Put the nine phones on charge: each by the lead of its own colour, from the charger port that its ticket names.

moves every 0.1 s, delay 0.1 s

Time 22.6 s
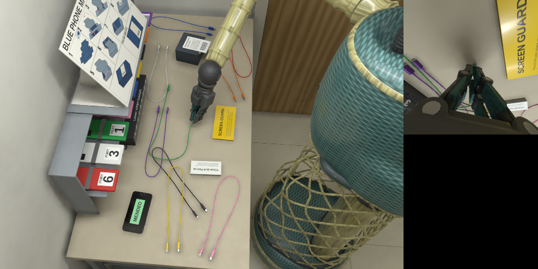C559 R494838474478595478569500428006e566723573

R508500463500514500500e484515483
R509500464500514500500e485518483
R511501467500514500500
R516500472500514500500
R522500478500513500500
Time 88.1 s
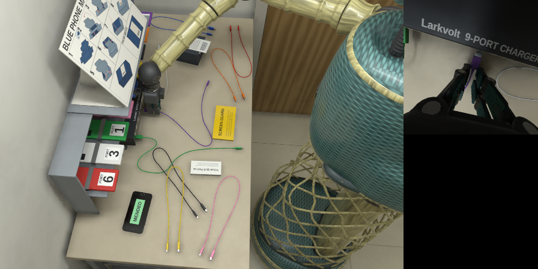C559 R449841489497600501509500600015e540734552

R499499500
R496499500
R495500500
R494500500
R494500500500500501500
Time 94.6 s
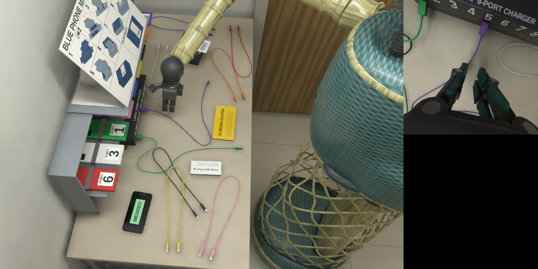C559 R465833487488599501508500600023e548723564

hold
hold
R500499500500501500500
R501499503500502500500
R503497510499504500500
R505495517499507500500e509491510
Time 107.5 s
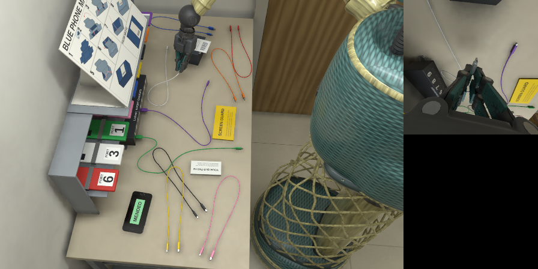C559 R478822530484595473588502452007e573689581

R502517498e493507497
R501517498e494509498
R501517498500501500500e494509498
R502518498e494510498
R502517499e494510498
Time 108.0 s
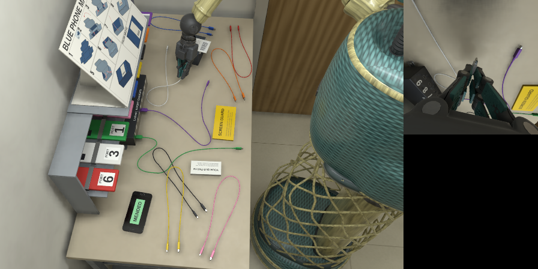C559 R479832529484595474587501451007e569694580

R502517499e496509499
R502517498e494511498
R502517498499501499500e494512498
R501514499
R501512499
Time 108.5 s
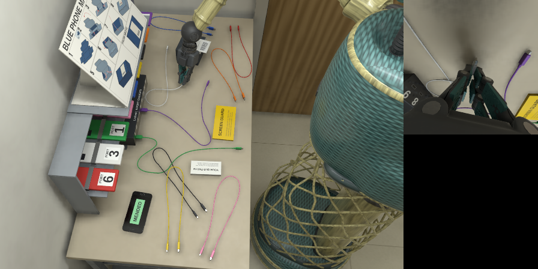C559 R480841529485595473587500451007e566700579

R501509499
R501505499
R501504499
hold
hold
R500500500500500500500
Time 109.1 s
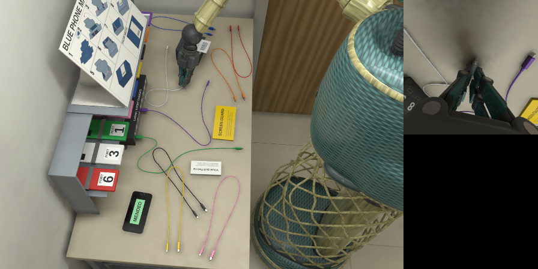C559 R480844528485595473587500450007e565702579

hold
hold
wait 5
R500500500500500500515
hold
hold
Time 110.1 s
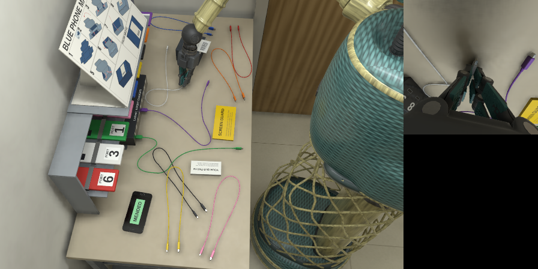C559 R481844529485595473587500450012e565702579

hold
hold
R500501499
R501501498
R501497498
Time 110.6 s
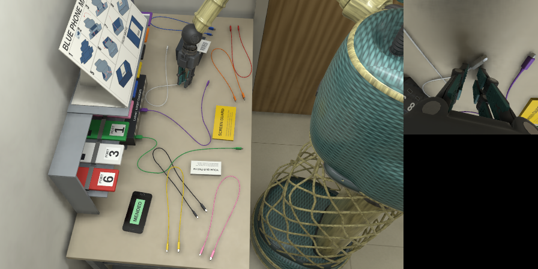C559 R481844529485595473587500450022e565702579

R500492498502500499540
R498489498504500498540
R498489496506500496540
R498492495509500494526
R497494494511500494500
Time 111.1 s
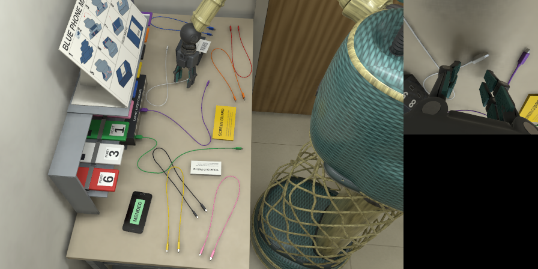C559 R480840527488597478587500450064e562696574

R497496493511500493500
R497497494511500494500
R498498497509500495500
R499498497506500496500e486490477
R500499498503500498500
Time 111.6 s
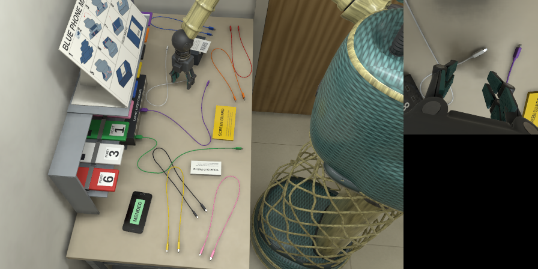C559 R479838525498600497587500450066e549687557

hold
hold
hold
hold
hold
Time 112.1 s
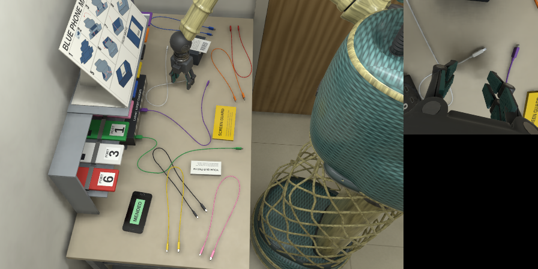C559 R479838524500600499587500450066e547685554

hold
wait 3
R500498500501503500500
R500495502501508500500
R499493504500514500500
R499492507500519500500
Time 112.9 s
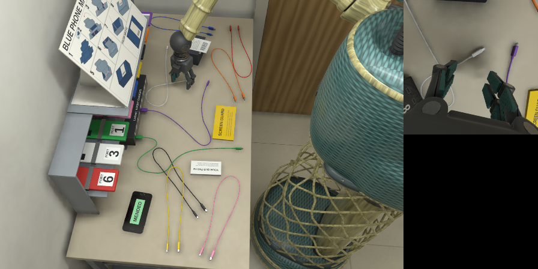C559 R479837525500600500584500446066e547684553

R499491510500525500500
R499492511500529500500
R499494511500529500500e499491493
R500498511500526500500e498492492
R501503509500521500500e496499494
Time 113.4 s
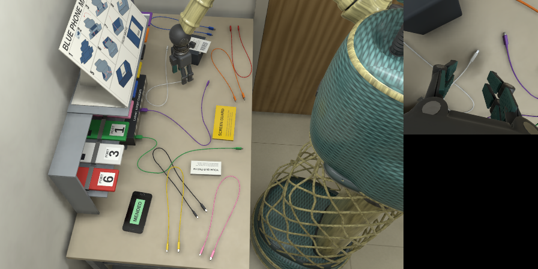C559 R478833530500600500550500413066e548679550

R501508507500515500500e496503496
R501510505500509500500e495506497
R500509502e496506498
R500506500500501500500
R500503499
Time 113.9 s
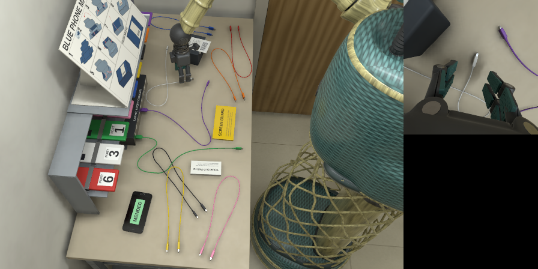C559 R478837534500600500527500404066e546680548

hold
hold
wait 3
R500500500499500499460
R500502501497500499460
R500504502493499498460
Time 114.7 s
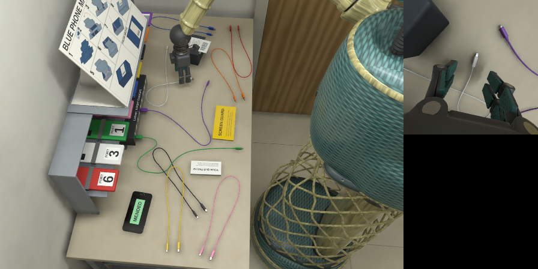C559 R478837533501600499526499404065e546681549

R499506503490499498470
R499507504489500497500
R498507504489499497500
R498506503489499497500
R499506503490500497500
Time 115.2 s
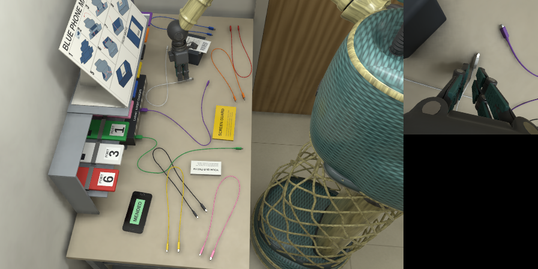C559 R478841535506598483527482406018e553694564

R499505502492500498500
R499503501495500499500
R500501500497500500500
hold
hold
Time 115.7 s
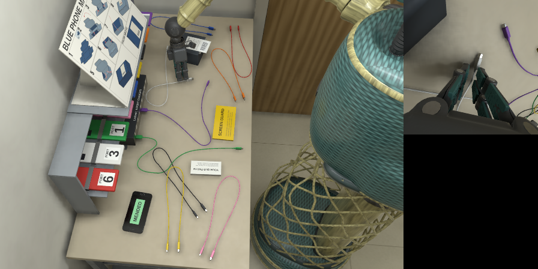C559 R477843536509595470527469409018e557704572

hold
hold
hold
R499500500501500500500
R499501500
R500502499
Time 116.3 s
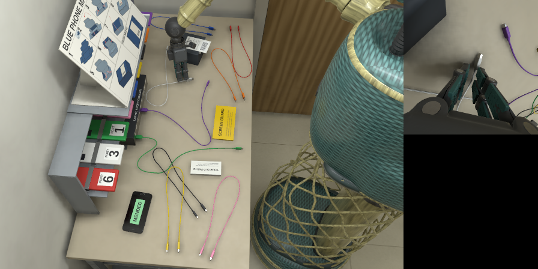C559 R477843536509595471527469409018e557704572

hold
R500502500
R500502500
R500502499
R500500499
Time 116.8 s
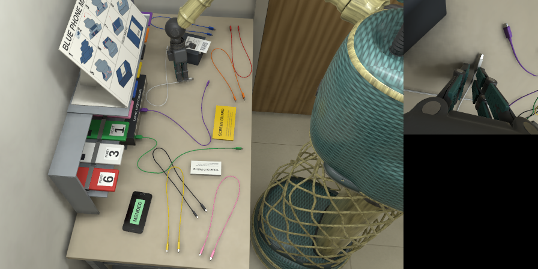C559 R477844536509595471527469409018e557705571

hold
hold
R500500500
hold
hold
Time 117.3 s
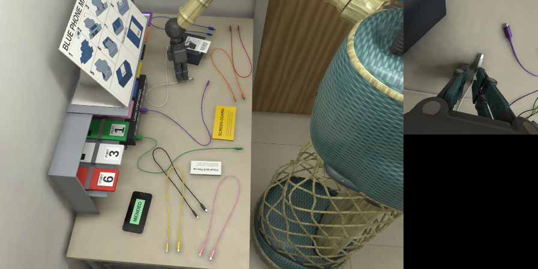C559 R477844536509595471527469409018e557705571

hold
R500501499
hold
R501501497
R502501495
R502501495
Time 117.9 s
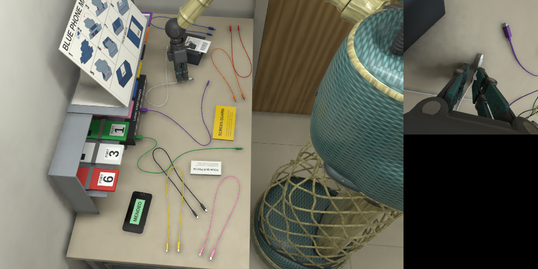C559 R477844535509595471527469409018e557705571

R502501495
R501502496
R501503496
R500504497502500501500
R500504498505500502496
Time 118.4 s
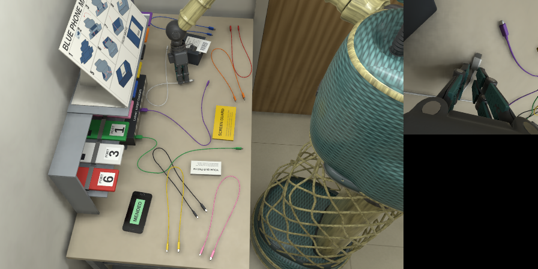C559 R478845533509595471527470409018e556705571

R500502498505500502500
R501500497503500501500
R501500498503500501500
R500500499505500501500
R500500498509500502500
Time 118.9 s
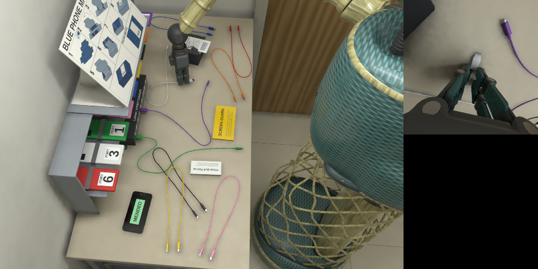C559 R478846532506597478527478406016e553701567

R500499497512500503500
R501500496513500504500
R501500497512500504500
R501501498508500502500
R500503499
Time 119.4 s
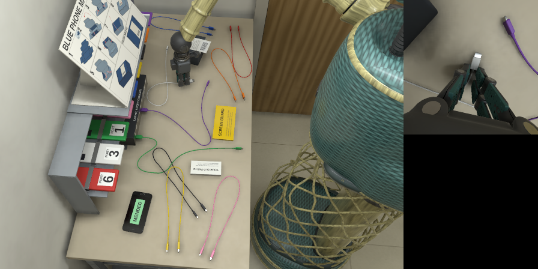C559 R479846531500600499528499404016e544689551

R500504501501500499500
R500504501
R500504500500500500492
R500504500500500500492
R500504500500500500492
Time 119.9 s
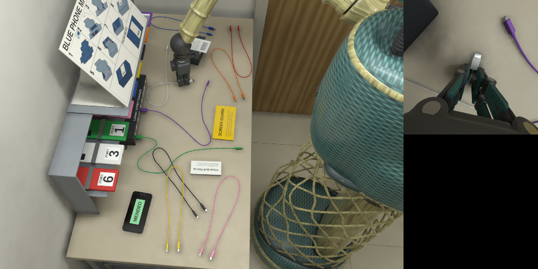C559 R479846531501600501528500404015e542688547

hold
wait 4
R500500500
R500495499499499500500
R500486497499496500500e504489500
R500479494500492500500e505484499
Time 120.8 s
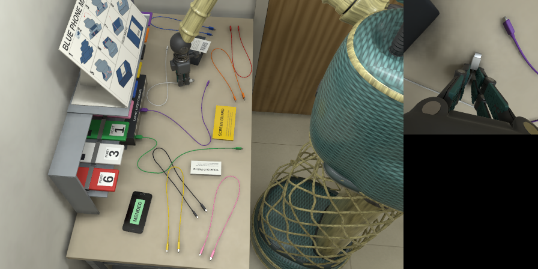C559 R479845531501600500529500404015e543687548

R498477487501485500500e505486500
R497480482500479500500e504489500
R497487477500473499500e501496499
R495492472500469499500e498502498
R496496469500468499500
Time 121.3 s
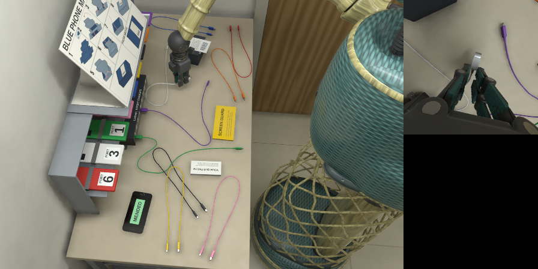C559 R477835522501600501563500422015e544681547

R496498469500468500500
R497500470501467500500
R497501470501467500500e493506492
R497501471500468500500e493506492
R497500472500468500500e494506494
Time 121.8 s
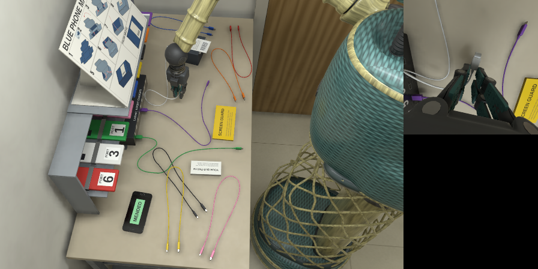C559 R475835505501600502596500474015e541684544

R498500473500467500500e495506495
R499500474500468500500
R498500475500468501500
R497500475500467501500
R497500477501467500500
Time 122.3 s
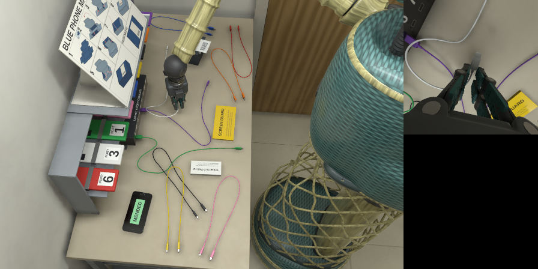C559 R474834491499600502594500535015e538688541

R497500477501468500500e494507493
R496500478500468500500e495507494
R496500478500467501500
R495500479500467501500
R494500480500468501500
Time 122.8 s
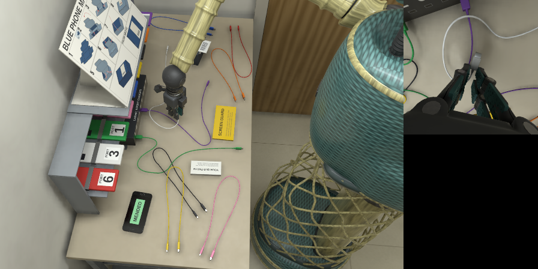C559 R472834478497600502555500583015e536692538

R490502483500471500500
R486504485500474500500
R480509488500481501500e491518490
R474512493500488501500
R470512496500493501500
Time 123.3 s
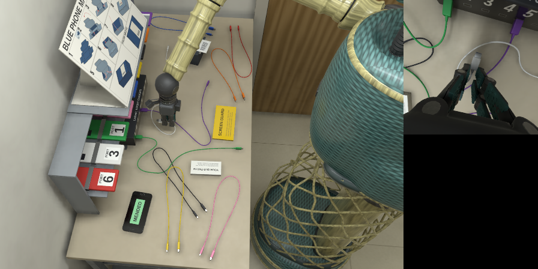C559 R464837471496600500512500599015e532701536

R470511499
R476507501
R484503501
R491500500
hold
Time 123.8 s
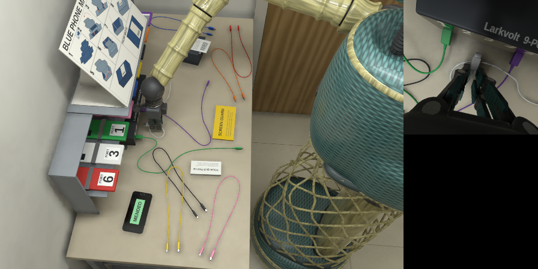C559 R451841470496600500508500600015e529711531

R500500500
hold
R500500500
hold
hold
